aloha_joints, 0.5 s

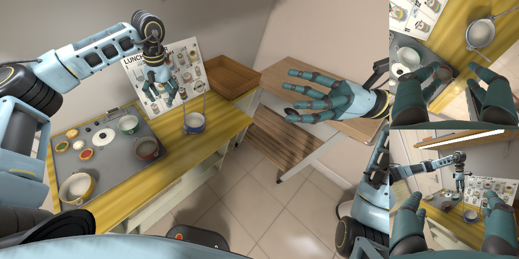R joints 25 26 12 113 -69 88 -127, 440 -155 354, 12 99 -7, 99 -13 -3, 112, tips 19 -66 131, 19 66 131, -19 66 131, -19 -66 131. L joints 94 43 -82 87 -88 101 -50, 527 216 217, 1 1 -100, -7 -100 -1, 50, tips 19 33 131, 19 -33 131, -19 -33 131, -19 34 131. Torso joints 731. Base. Camera 128 15 565, 61 12 -78, 20 -98 0
[1.642, 0.752, -1.428, 1.514, -1.540, 1.762, -0.872, 0.45, 0.019, 0.033, 0.131, 0.019, -0.033, 0.131, -0.019, -0.033, 0.131, -0.019, 0.034, 0.131, 0.434, 0.461, 0.201, 1.976, -1.210, 1.535, -2.223, 1.00, 0.019, -0.066, 0.131, 0.019, 0.066, 0.131, -0.019, 0.066, 0.131, -0.019, -0.066, 0.131, 0.731, 0.000, 0.000, 0.000]

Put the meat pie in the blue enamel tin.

[1.545, 1.250, -1.414, 1.853, -1.543, 1.700, -1.114, 0.45, 0.019, 0.033, 0.131, 0.019, -0.034, 0.131, -0.019, -0.033, 0.131, -0.019, 0.034, 0.132, 0.435, 0.461, 0.200, 1.975, -1.212, 1.535, -2.223, 1.00, 0.019, -0.066, 0.131, 0.019, 0.066, 0.131, -0.019, 0.066, 0.131, -0.019, -0.066, 0.131, 0.731, 0.000, 0.000, 0.000]
